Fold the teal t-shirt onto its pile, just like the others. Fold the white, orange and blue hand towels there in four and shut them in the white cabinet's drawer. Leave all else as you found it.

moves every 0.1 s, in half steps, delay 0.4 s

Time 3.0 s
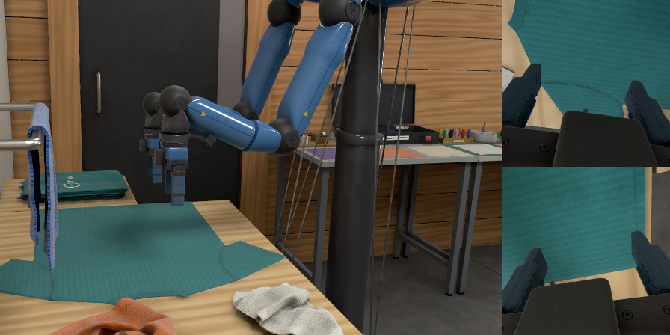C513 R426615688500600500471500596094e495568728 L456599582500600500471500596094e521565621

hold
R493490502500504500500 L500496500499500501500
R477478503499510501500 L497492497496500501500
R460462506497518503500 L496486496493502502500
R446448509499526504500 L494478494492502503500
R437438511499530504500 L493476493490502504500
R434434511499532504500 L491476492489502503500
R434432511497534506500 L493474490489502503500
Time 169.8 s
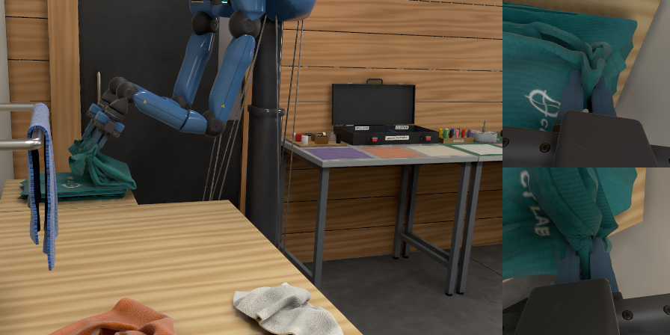C513 R348604772451585480421448468013e425578842 L365604728452585480421448469011e465581762

R524500510 L523500508 B513498501
R523500508 L521500507 B512498501
R520498508 L520498508 B510498501
R518498507 L518500507 B509498501
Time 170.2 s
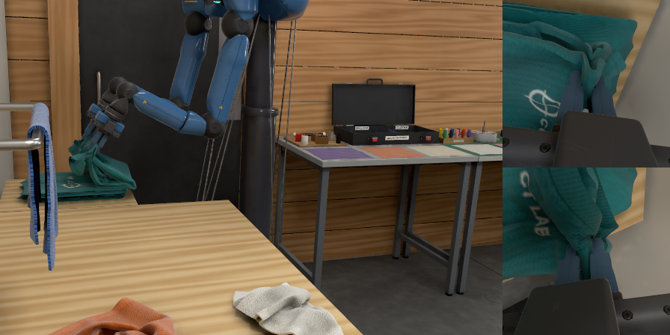C513 R348604772451585481421448468013e421581844 L365604728452585481421448469011e465583763

R517500505 L516498507 B508499500
R513498504 L513498504 B507499500
R509498503 L509500503 B505499501
R506500503 L507500501 B503500501
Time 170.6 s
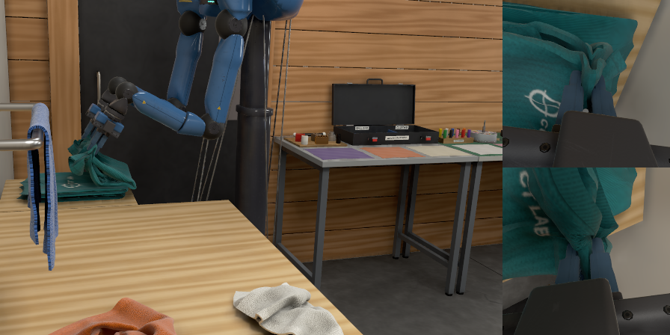C513 R348605772452585480421448468013e419582845 L365605728452585481421448469011e464584763

hold
hold
R503498500
R501498501
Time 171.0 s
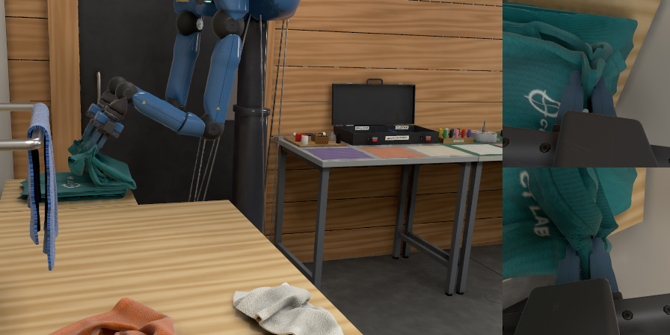C513 R347605772452585480421448468013e418582846 L365605727452585481421448468011e464584763

hold
hold
hold
hold
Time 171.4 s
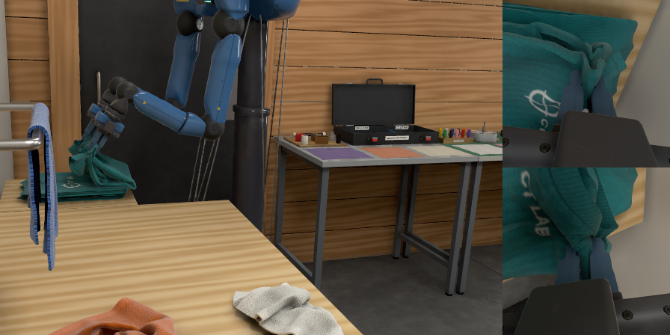C513 R348604772451585480421448468013e418582846 L366604727452585481421448468011e464584763

hold
R494508497499500504500 L494508497499500504500
R484518493497500509500 L484516493497500509500
R476526490496500510500 L476524490496500510500
R472530489495500511500 L473530488495500511500
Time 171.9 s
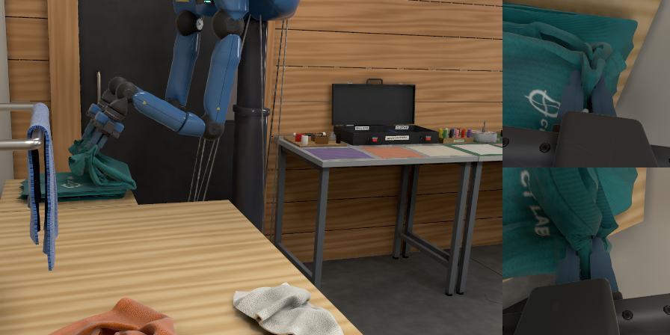C513 R348604772452585480421448468013e418582846 L365605727452585481421448468011e464584763

R470532488495500514500 L470532488495500514500
R471532486495500514500 L472532489495500514500
R473532488496500510500 L473532488496500513500
R472532489497500509500 L473534488497500509500
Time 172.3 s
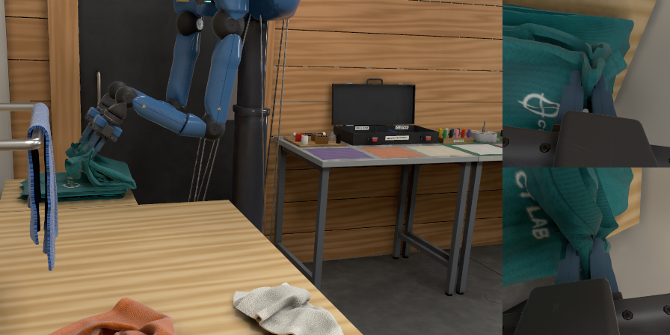C513 R344609770447582479424443470013e419582846 L361609726447582479424443470011e465584763

R473534488496500507500 L473534491497500506500
R474534489497500506500 L473534491497500506500
R479528493497500506500 L477528492497500506500
R483520495 L484520493499500504500
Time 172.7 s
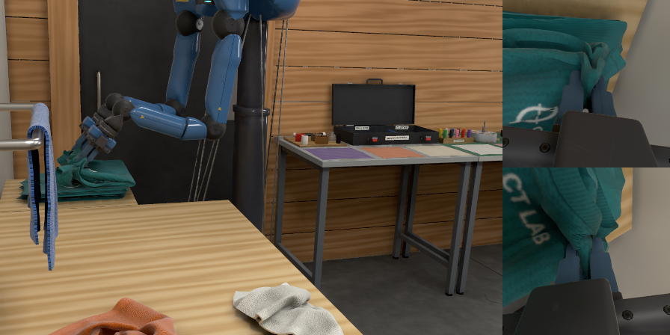C513 R337617768440576476429436472013e418582846 L355617723440576476429435472011e464584763

R491510497500498503500 L494510497
hold
L500500500
hold
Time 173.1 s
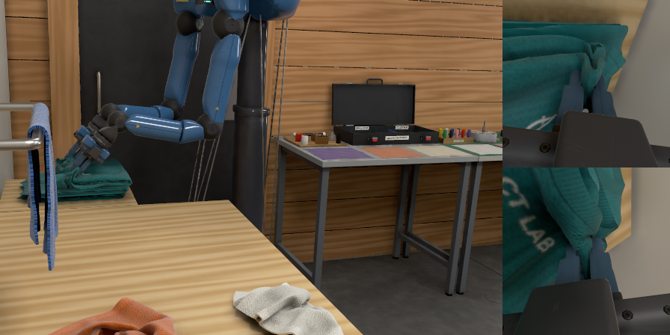C513 R332624766437574475432432473013e416582844 L349624721437574475432432473011e462584762

hold
hold
L500500500
R500500500
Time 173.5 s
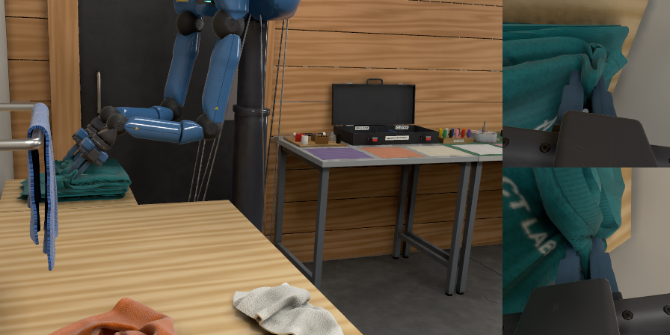C513 R331624765437573474432432472013e416581844 L349624721437573475432432473011e462584762

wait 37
R494504494501502496500 L494504494501498496500
R489510489505502489500 L489510489504498490500
R483516483507500482500 L483514483508500483500
R478518482510500476500 L480518481508500477500
R481516485511500474500 L483516483508500474500
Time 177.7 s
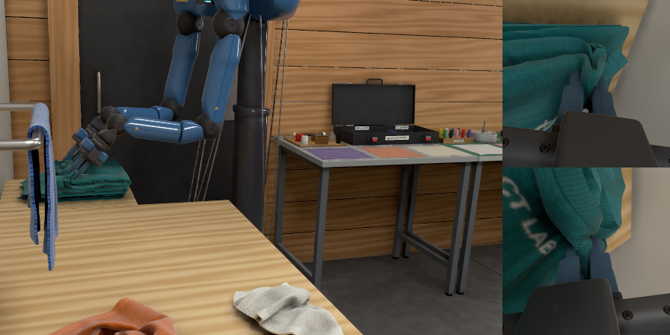C513 R331625765438574475431433473013e415581843 L349625720438574475431433472011e461584761

R487514487509500473500 L487514487509500473500
R491512492509500473500 L491512492511498474500
R491512494511500474500 L493512493511498474500
R491512494511500474500 L493514493509500473500
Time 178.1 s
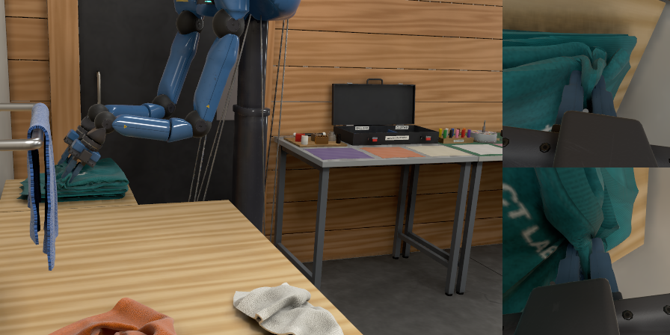C513 R327628761451585481421447469013e407576834 L345628717450584480422447469012e449580757

R491514494511500474500 L493516493509500473500
R493514496512500473500 L493516493509500473500
R494514497512500473500 L496516493511500472500
R493514499511500474500 L497518494511500472500
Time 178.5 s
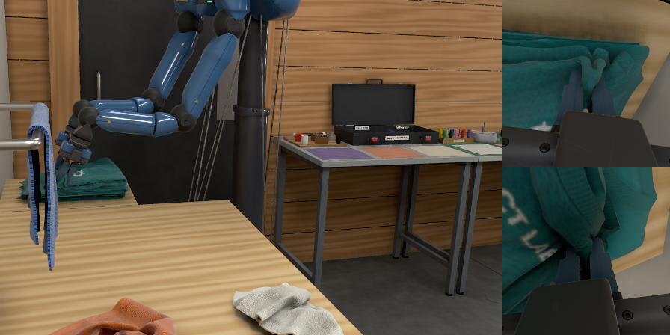C513 R326630760469594487413466465013e397569826 L343629716468594487413465465012e436575752

R493516499511500474500 L496518496509500473500
R494518497510500479500 L496518496507500479500
R496516499507502484500 L497518497504500484500
L499518496503500491500
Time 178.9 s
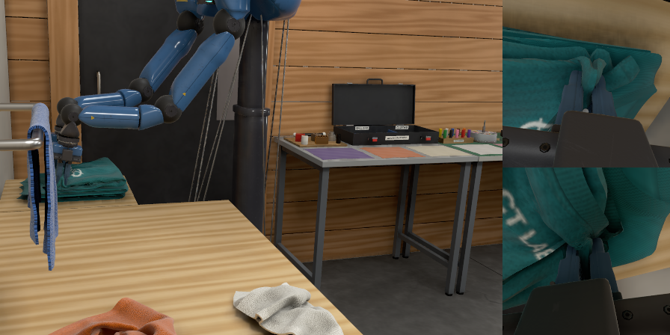C513 R325631759488599495408487463013e386557818 L343630715488599495408487463012e423565746

R497514503
L500516497
R499514501501500499500
hold
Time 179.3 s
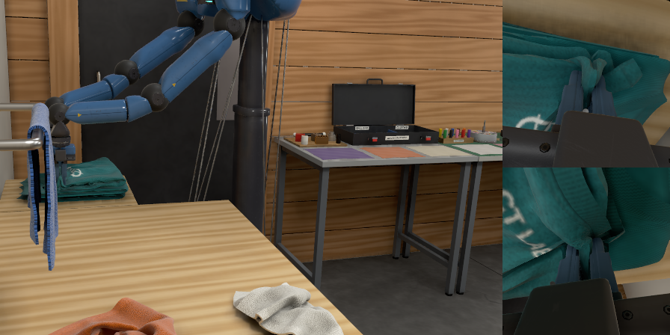C513 R324631759500600500407499463013e377543811 L342630715499600499407499462012e416558744

hold
hold
hold
hold
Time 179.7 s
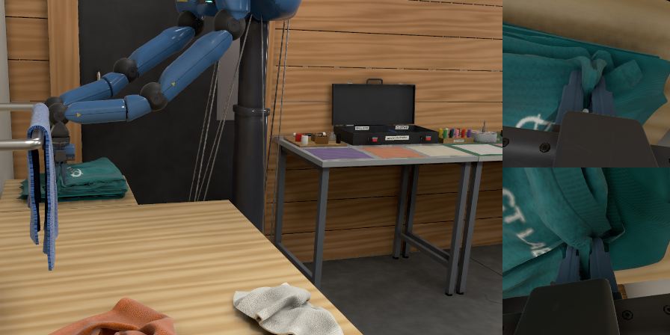C513 R324631759500600500407500463013e376541810 L342631715499600500407499462012e415557743

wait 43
Re506514506
Re510532510 L500516497
Re513546513 Le504522501
R499512501e514554514 Le504530501
Re513558513 Le504536504
